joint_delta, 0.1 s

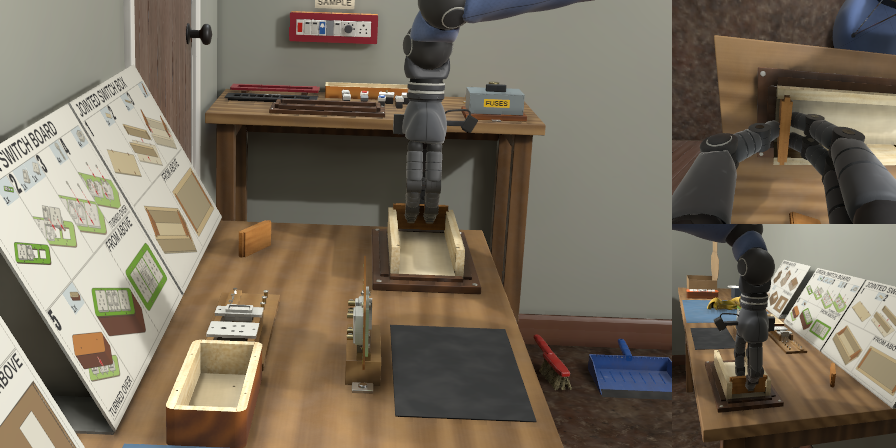R joints 0 132 -4 111 -67 41 20, 543 -618 59, -1 8 -100, -13 99 8, 6, tips 0 -15 176, 15 13 177, -15 13 178. Torso joints 323. Base. Camera 429 1156 503, 14 -96 -26, -99 -15 3

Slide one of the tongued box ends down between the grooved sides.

R498496499503503494503494t500525487i500481491m500478490 B500500500
